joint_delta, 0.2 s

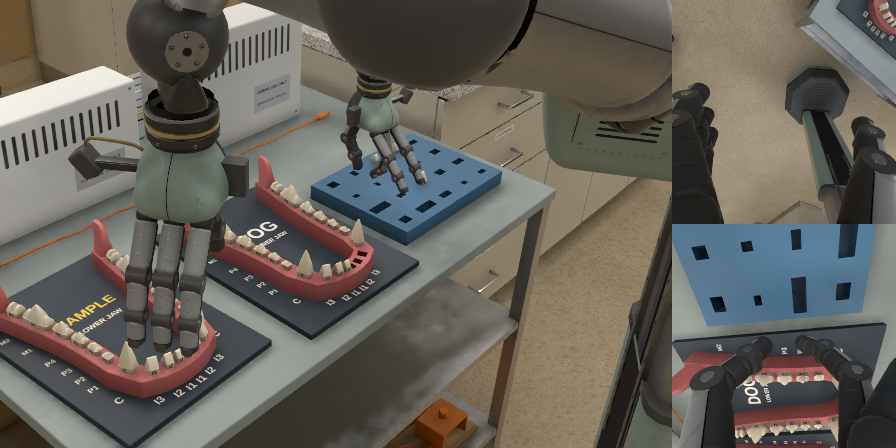R joints 57 79 -93 106 -57 -17 -35, 363 -456 119, 2 -3 -100, -85 53 -3, 21, tips 0 -20 146, 23 102 129, 0 18 146, -23 103 129. L joints 133 60 -129 126 -78 17 -119, 425 317 403, 0 0 -100, 0 -100 0, 126, tips 0 76 145, 23 -74 147, 0 -74 147, -23 -74 147. Torso joints 902. Base. Camera 203 929 882, 13 -83 -54, -98 -18 5

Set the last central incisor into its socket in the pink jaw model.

R495527508431515558413501t500500500i500500500m500500500r500500500 B500500500
